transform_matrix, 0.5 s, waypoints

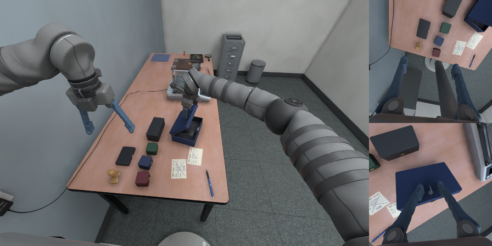R 692 59 165, 30 14 -94, 93 -27 26, 38. L 397 289 326, 0 0 -100, 15 -99 0, 124. Camera 100 8 688, 69 7 -72, 10 -99 0
right matrix: 0.218 0.928 0.301 0.692 0.953 -0.269 0.138 0.059 0.209 0.257 -0.943 0.165; gripper: 0.038
left matrix: 0.989 0.147 0.000 0.397 0.147 -0.989 0.000 0.289 0.000 0.000 -1.000 0.326; gripper: 0.124

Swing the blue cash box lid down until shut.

right matrix: 0.226 0.961 0.159 0.682 0.972 -0.232 0.023 0.009 0.059 0.149 -0.987 0.116
left matrix: 0.989 0.147 0.000 0.397 0.147 -0.989 0.000 0.289 0.000 0.000 -1.000 0.327
